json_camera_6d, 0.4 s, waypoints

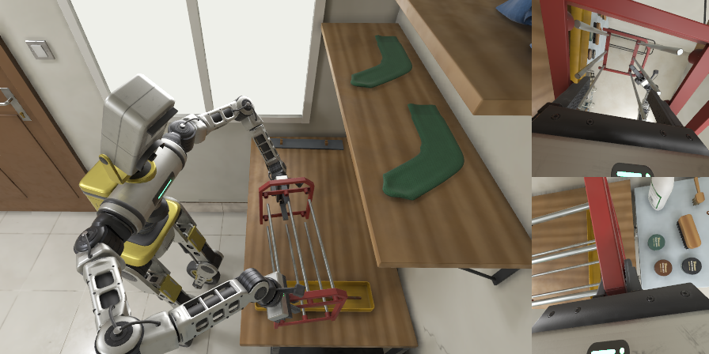R 81 360 880, 54 50 68, 12 75 -65, 17. L 77 122 1186, 13 75 -65, 0 -65 -76, 101. Base. Camera 1163, 0 -65 -76
{"right": {"position": [0.081, 0.360, 0.880], "rotation": [0.835, -0.434, -0.339, 0.122, 0.746, -0.655], "gripper": 0.017}, "left": {"position": [0.077, 0.122, 1.186], "rotation": [0.992, -0.096, 0.086, 0.002, -0.652, -0.758], "gripper": 0.101}, "base": [0.000, 0.000, 0.000]}

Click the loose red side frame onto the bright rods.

{"right": {"position": [0.081, 0.359, 0.880], "rotation": [0.833, -0.433, -0.345, 0.123, 0.752, -0.648], "gripper": 0.001}, "left": {"position": [0.078, 0.137, 1.173], "rotation": [0.992, -0.096, 0.087, 0.004, -0.653, -0.758], "gripper": 0.105}, "base": [0.000, 0.000, 0.000]}
